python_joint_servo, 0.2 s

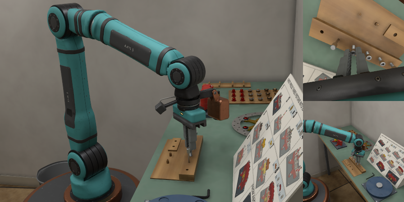R joints 34 -2 113 0 69 -67, 522 -310 61, 0 0 -100, -54 84 0, 12. Camera 550 -1178 505, -15 94 -32, 99 12 -9
arm.servo_j([0.592, -0.037, 1.965, 0.002, 1.210, -1.164])
arm.gripper.move(0.012)

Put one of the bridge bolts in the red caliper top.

arm.servo_j([0.570, -0.063, 1.908, 0.002, 1.295, -1.159])
arm.gripper.move(0.000)
